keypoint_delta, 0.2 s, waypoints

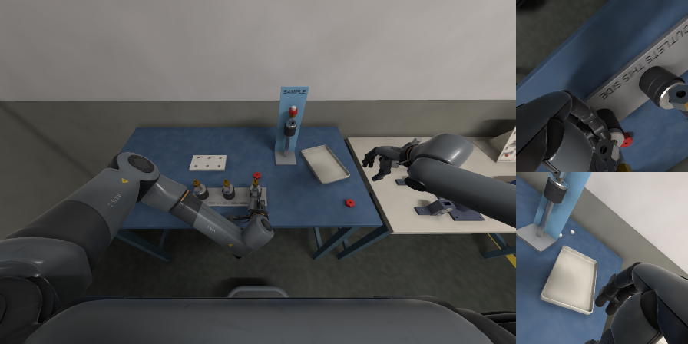R 400 473 376, -1 100 0, 0 0 100, 43, tips 16 17 123, 26 77 124, 6 76 124, -13 40 67. L -12 606 364, 1 0 100, -1 -100 0, 19, tips 17 -29 123, 25 -66 125, 6 -63 124, -13 -41 58. Base. Head 0 52. Camera 696, 0 79 62, 100 0 0

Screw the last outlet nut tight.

R500500500500500495500500504t500499500i500500500r500500499 L501499500510518499488484499t501487496i499510497m500505498r500499498 B500500500
